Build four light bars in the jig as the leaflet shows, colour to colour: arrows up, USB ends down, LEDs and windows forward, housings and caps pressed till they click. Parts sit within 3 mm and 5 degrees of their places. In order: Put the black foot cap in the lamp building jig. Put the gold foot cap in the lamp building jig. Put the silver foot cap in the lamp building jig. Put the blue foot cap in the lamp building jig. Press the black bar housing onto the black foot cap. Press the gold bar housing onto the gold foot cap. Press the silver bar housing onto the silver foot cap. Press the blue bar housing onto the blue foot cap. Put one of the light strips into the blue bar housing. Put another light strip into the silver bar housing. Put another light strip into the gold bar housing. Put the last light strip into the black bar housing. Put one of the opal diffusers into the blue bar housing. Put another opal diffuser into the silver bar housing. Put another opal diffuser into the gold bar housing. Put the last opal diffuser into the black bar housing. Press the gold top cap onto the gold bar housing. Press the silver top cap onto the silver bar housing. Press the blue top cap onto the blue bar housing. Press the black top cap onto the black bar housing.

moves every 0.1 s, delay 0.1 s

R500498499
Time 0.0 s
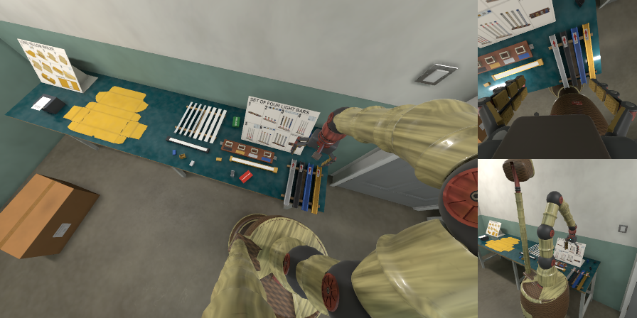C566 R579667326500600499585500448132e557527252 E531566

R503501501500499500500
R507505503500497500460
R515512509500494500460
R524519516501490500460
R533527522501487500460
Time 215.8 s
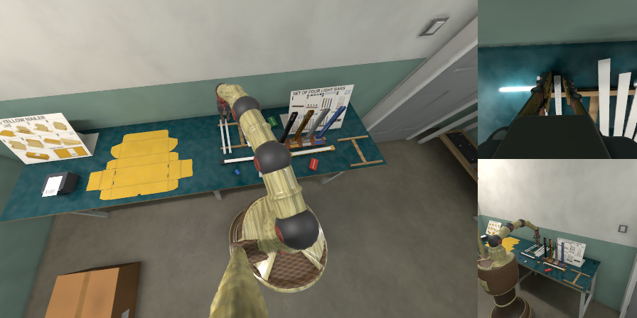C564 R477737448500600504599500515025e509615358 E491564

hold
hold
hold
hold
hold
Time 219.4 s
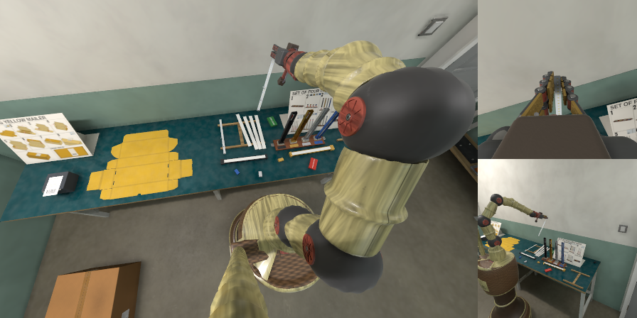C564 R546606438487535593597525504014e547535282 E491564

R542455474513500500500
R544457472513501498500
R545460471513501496500
R545464468513500494500
R545467466514500493500
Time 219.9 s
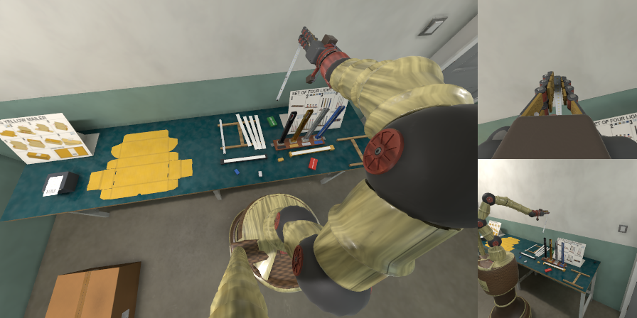C564 R568584423487512598597521510014e547532266 E491564

R546475464513501491500
R546486463511501490500
R543501466507501491500
R538515471504501493500
R528524479502501496500
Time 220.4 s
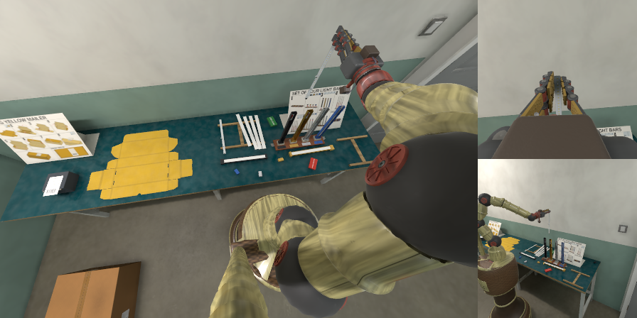C564 R591577405488496599599503513014e546533260 E491564

R518526486500500498500
R508520493499499499500
R502512496500497499500
R499505498
hold
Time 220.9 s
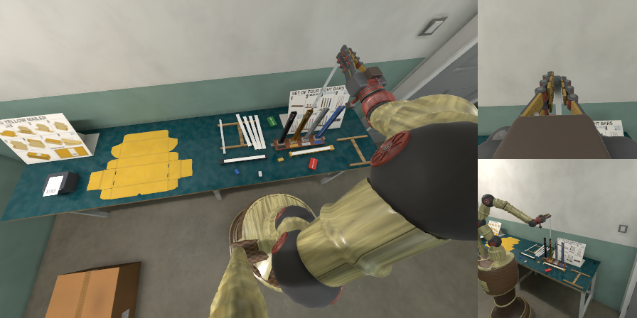C564 R597587399485496599599500515014e550534264 E491564

hold
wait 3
R498499499
hold
R499499499
hold
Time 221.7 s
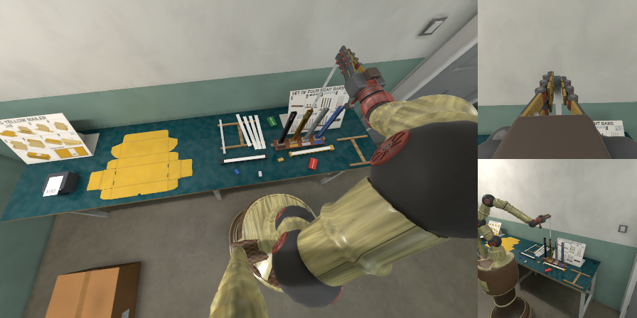C564 R597588399485496599599500515014e550535264 E491564

hold
R500500499
R500502498500501501500
R500503498
R499503499
R499503499
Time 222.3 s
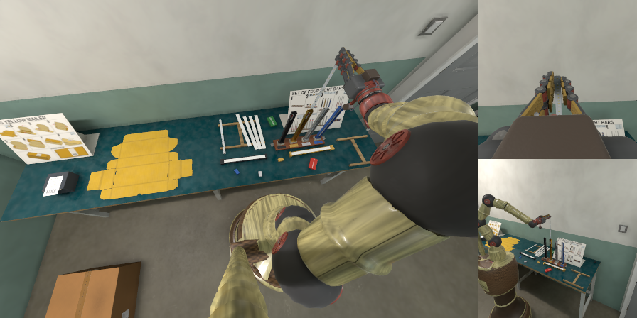C564 R597589399486496599599501514014e550535264 E491564

R500504499
R500504498
R500504498
R499503498
hold
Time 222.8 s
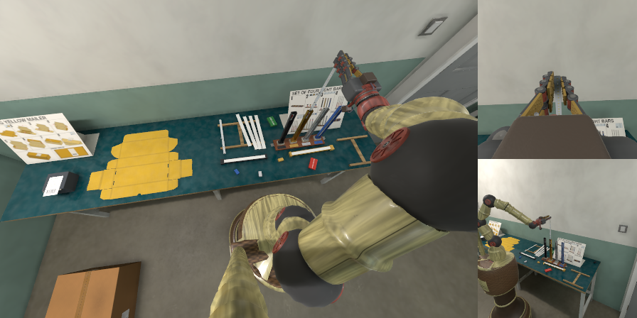C564 R597592399486496599599500514014e551535265 E491564

hold
hold
R500501500
R501506500
R502513501499500501500
R503518503
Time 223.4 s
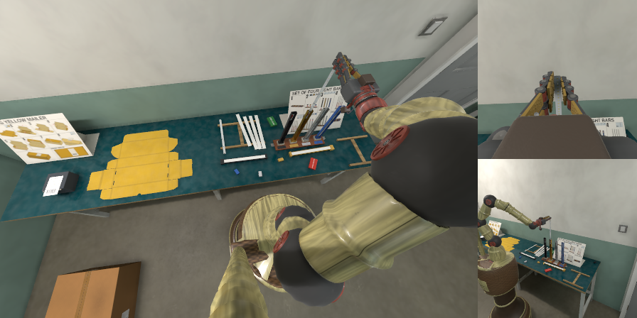C564 R597594400486496599599501514014e552536267 E491564

R503523504499500501500
R503528504498500502500
R502530503
R502529502498500501500
R501527500
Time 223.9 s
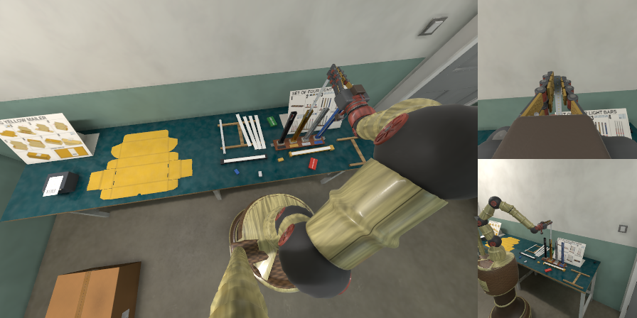C564 R599608402485498599599504515014e559539274 E491564

R501525499
R500521499
R499520498
R497520497
R497523497
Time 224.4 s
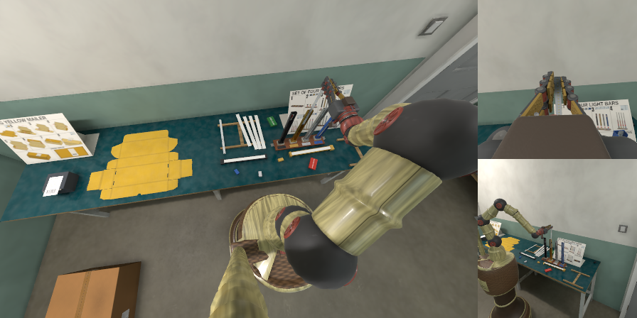C564 R599622403485499599599504515014e564544281 E491564

R497526497501500499500
R498528497
R498531496502501499500
R498532496
R497532496501501499500
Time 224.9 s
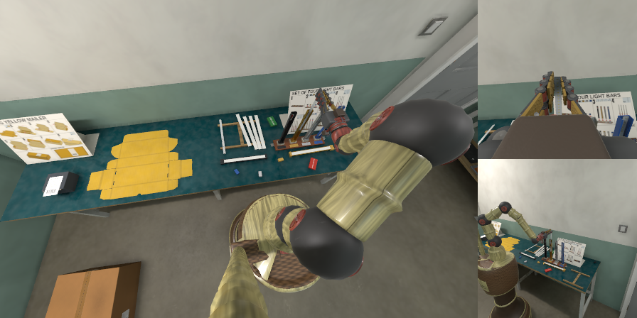C564 R598637401486498599599503514014e571552288 E491564

R497530496501501499500
R497528496501501499500
R498523497
R498516497500499499500
R498509497500498500500
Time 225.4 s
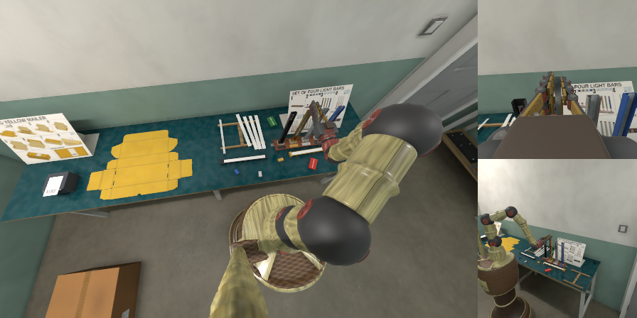C564 R597653400487496599599501513014e577562296 E491564

R499503498
hold
Re496505497
hold
hold
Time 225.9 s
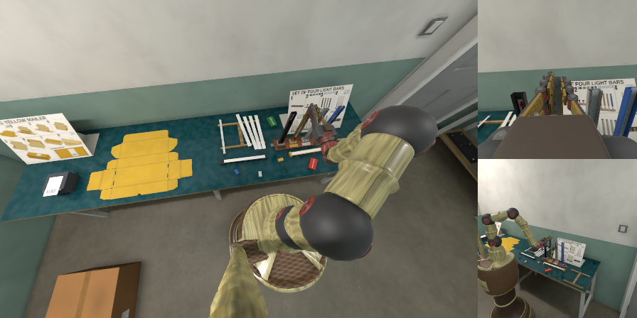C564 R597656400485496599599501515014e579564297 E491564

R499498498500500500514
hold
hold
hold
R499498499
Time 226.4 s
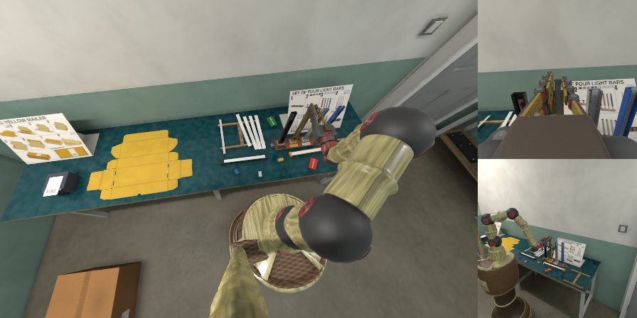C564 R597656400485496599599501515020e578565297 E491564

hold
hold
hold
R500497496
R500494493
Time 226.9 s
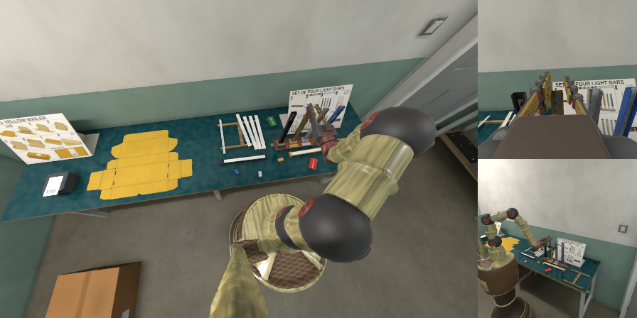C564 R597656400485496599599501515029e578564297 E491564

R500490490e495495492
R498487489500500499497e493492489
R491482491500499500500e487489488
R482475497e483484488
R472472506499499501500
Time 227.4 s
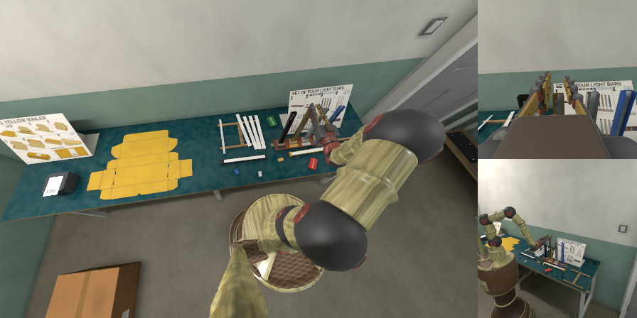C564 R596651396485496599599501515029e575561292 E491564

R464471516497499503500
R461479526494501506500
R461488532490503507500
R461500536486505508500
R460508538484507508500
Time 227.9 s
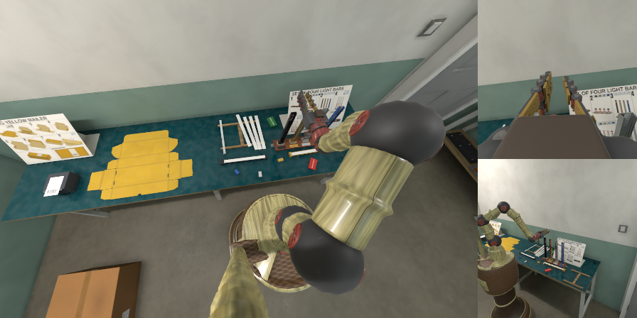C564 R579641407487504599599510513026e561551288 E491564

R457515536483505506500
R454520533483503503500
R453524528483501501500
R451525525483499500500
R450527522484497499500
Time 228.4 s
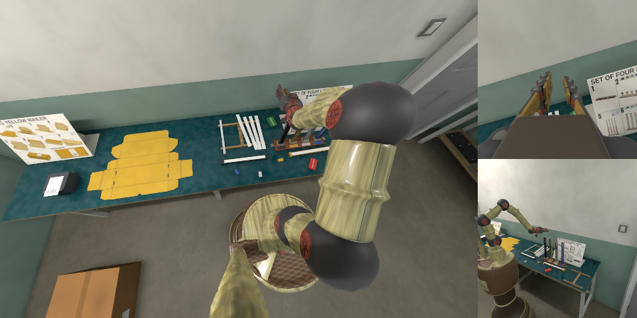C564 R555651425493533594598520500026e550547294 E491564

R449528520484496498500
R450531518483495498500
R450531517483495497500
R451533515484495496500
R451533513483495496500e479522533
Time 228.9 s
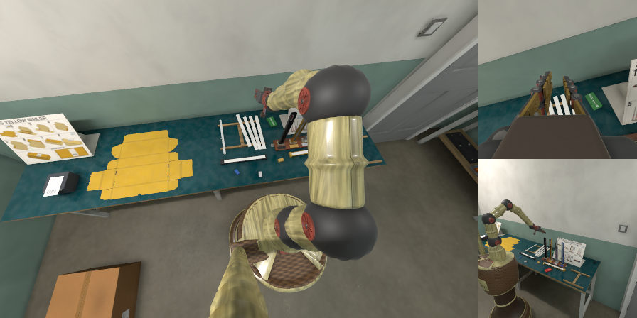C564 R529667437490560579599516500026e541551307 E491564

R452535511482495496500
R453537510482495495500
R453538509482495494500
R454540506481496493500
R458539504481496493500
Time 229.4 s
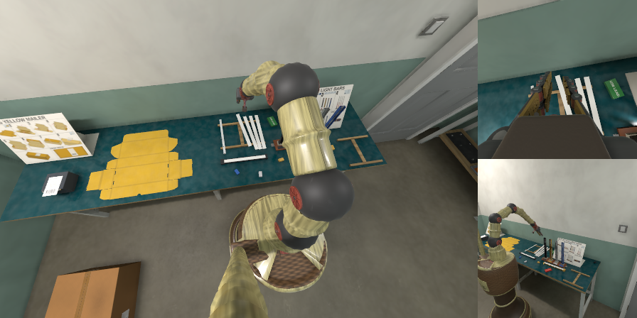C564 R503686443491584554600507505025e529562325 E491564

R462537502482496494500
R466535500483497495500
R468532498484497496500
R469532498485498497500
R469534501487498499500
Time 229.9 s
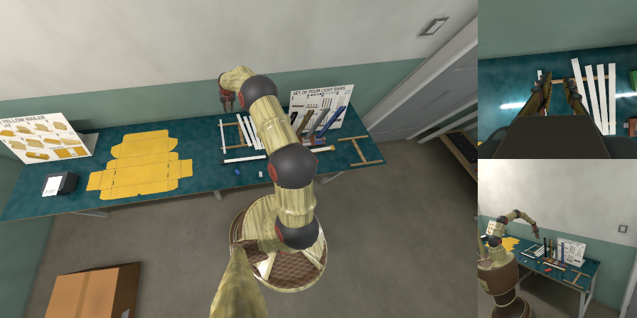C564 R481708444500598519599498511026e512589346 E491564

R470536503489498500500
R476533505493499501500
R483527505496499501500
R491517503499498501500
R497509501501497501500
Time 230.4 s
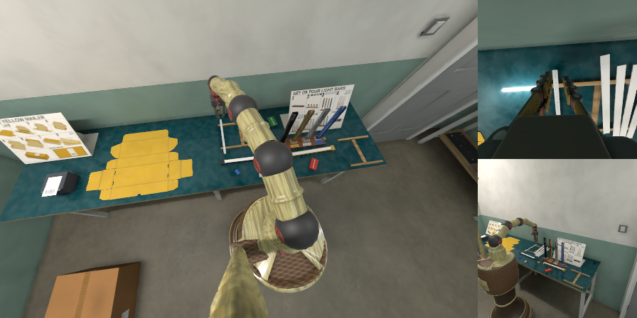C564 R469725446501600503599499513026e506612354 E491564

R500502500
hold
hold
hold
hold
R503498499
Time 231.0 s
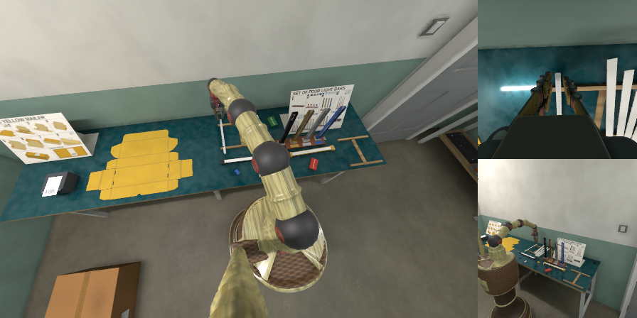C564 R467728447500600504599499516026e505615355 E491564

hold
hold
hold
R501499498
R501502497
R502507497
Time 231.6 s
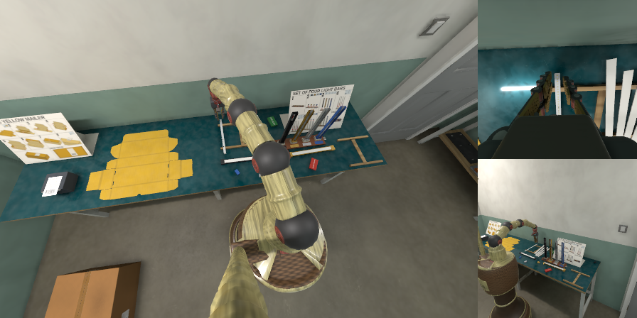C564 R467728447500600504599499516026e505615355 E491564

R502511497
R502513498500501501500
R501512498
R502509498
R501504498
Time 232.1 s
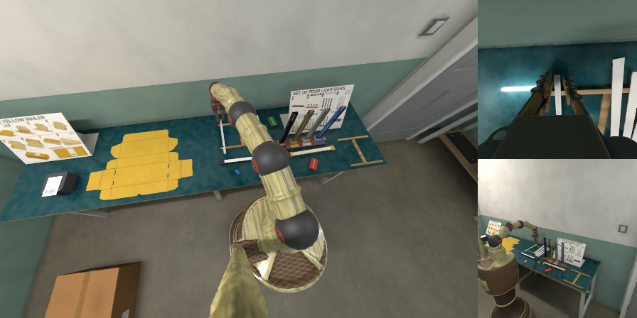C564 R468735447500600504599500515026e505619356 E491564

R501500499
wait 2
R501497498500500500482
hold
R501498499
hold
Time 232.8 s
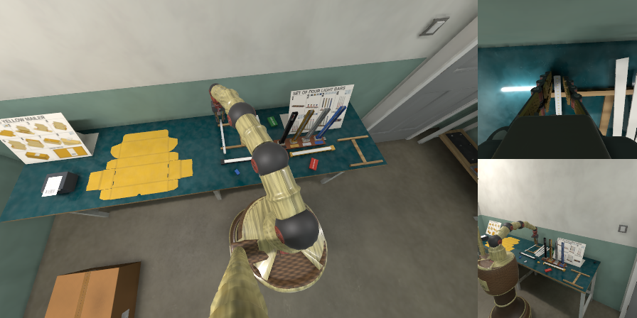C564 R468736446500600504599500515026e505621356 E491564

Re502523497
hold
hold
hold
Re500516499
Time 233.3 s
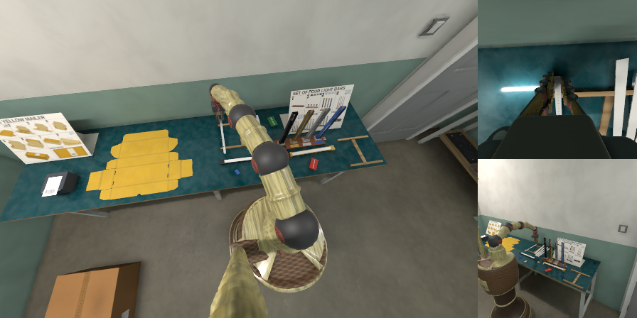C564 R468736447500600504599500515015e505622355 E491564

hold
hold
hold
R502498498
hold
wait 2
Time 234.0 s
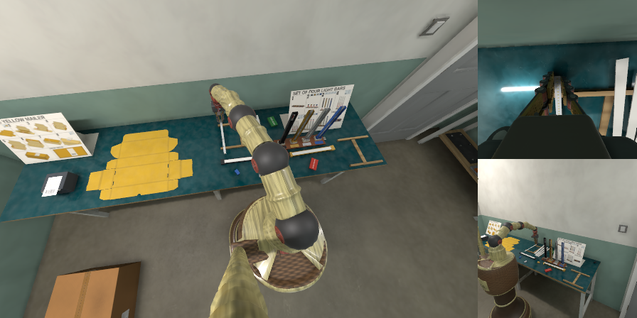C564 R468736447500600504599500515014e505623355 E491564

hold
R501497498
R501497497
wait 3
R501494499
R502489498
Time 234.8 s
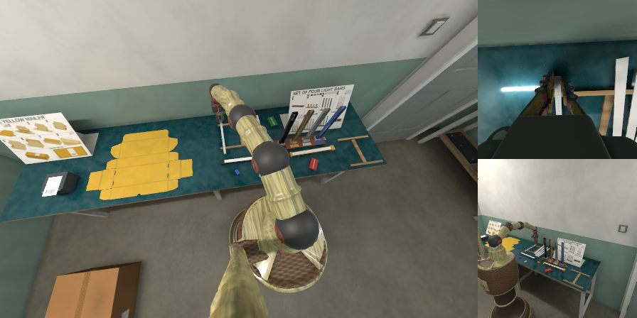C564 R468736446500600504599500515014e505622355 E491564

R505479497501500499500e500496499
R511471494501500498500
R520461490501501497500
R529458486501502495500
R536456483503502494500
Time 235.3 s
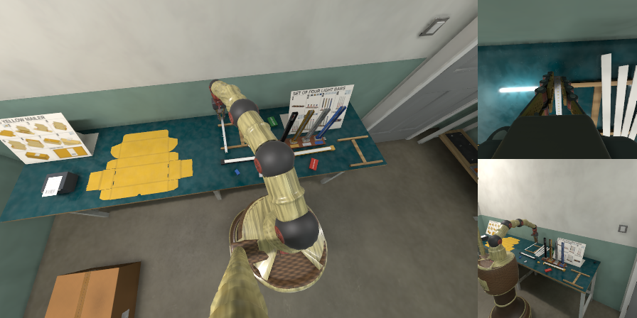C564 R472725444502600506599497514014e508610351 E491564

R541458480504502493500
R545458484507503493500
R546457491510503494500
R543454500515503496500
R541450507519504498500
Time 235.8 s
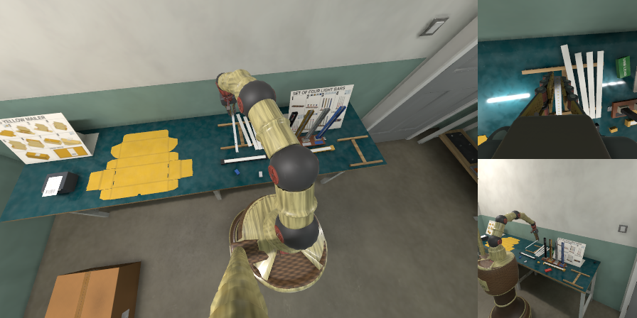C564 R493703437513598518599486509014e516582339 E491564

R536445508522504502500
R530442505523503505500
R524440499522501509500
R519440492520500512500
R518440486517499514500
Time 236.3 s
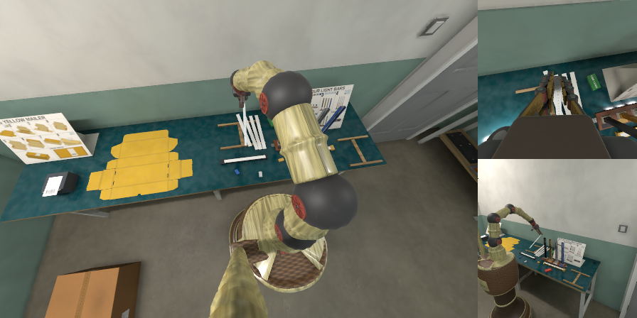C564 R510675440508584554600491499014e529561316 E491564

R517441482516498514500
R519441479515497513500
R521442477515496512500
R524443477515496510500e515455472
R527447477514497508500
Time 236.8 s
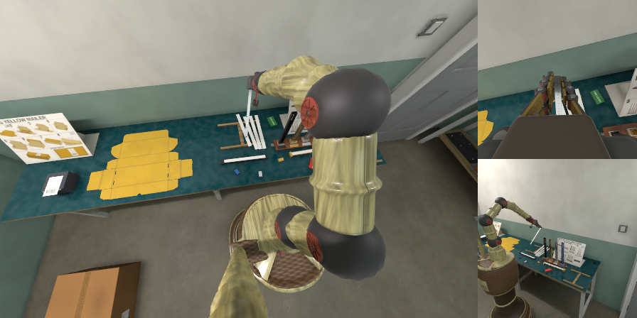C564 R519643431487563577599515504014e540540293 E491564

R531446475514497506500
R533447475515498504500
R536449477515499502500
R539451479515500501500
R541453478515500499500
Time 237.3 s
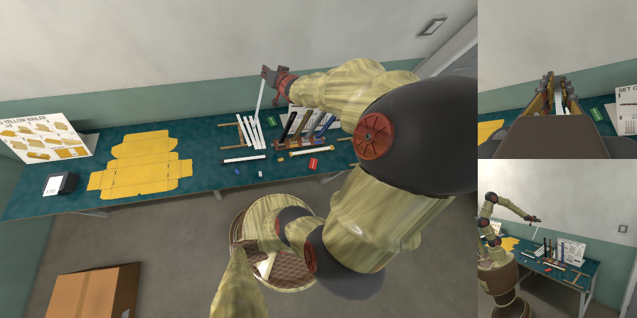C564 R534616418477538590596523515014e546530270 E491564

R543455477516501497500
R545456476517501496500
R546458475517501494500
R546465475516502493500
R546473477514503493500
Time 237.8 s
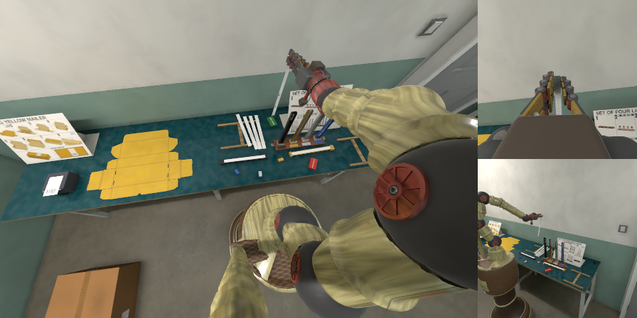C564 R556593405478511597597513521014e544529255 E491564

R540485481511503494500
R532495486507503495500
R522503492504504497500
R512505496502504499500
R505503498500503500500
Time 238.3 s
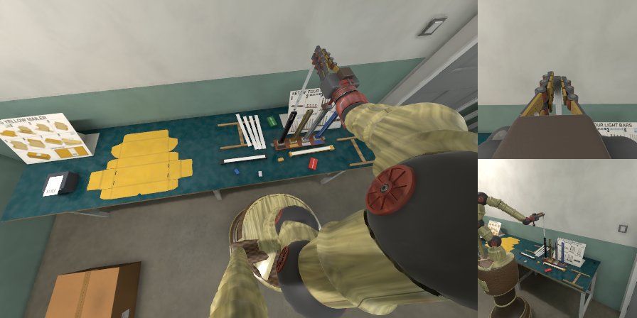C564 R574586396482496598598500518014e542530254 E491564

hold
hold
hold
hold
hold
R500500500
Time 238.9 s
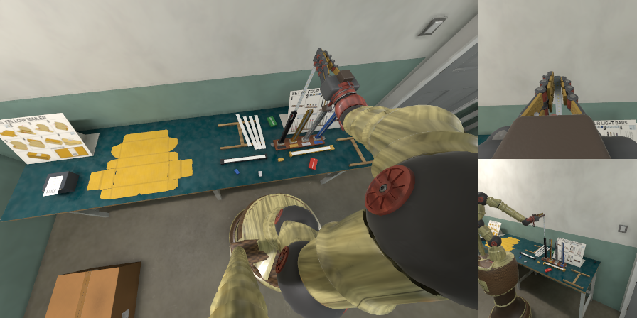C564 R575587396485496599599500515014e542530254 E491564

hold
hold
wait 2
R500501499
R500504499
R500505499
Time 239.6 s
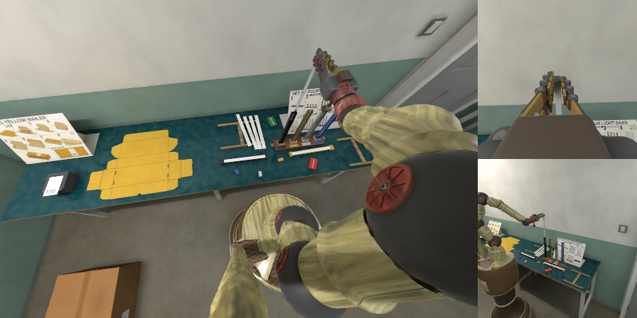C564 R575589396485496599599500515014e543530255 E491564

R501504499
R501503499
R500503498
R500504498
R500504499
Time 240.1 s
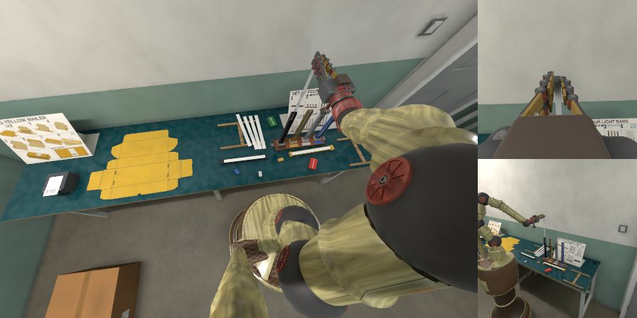C564 R575591396485496599599500515014e544531256 E491564

hold
hold
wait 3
R500498498
hold
hold
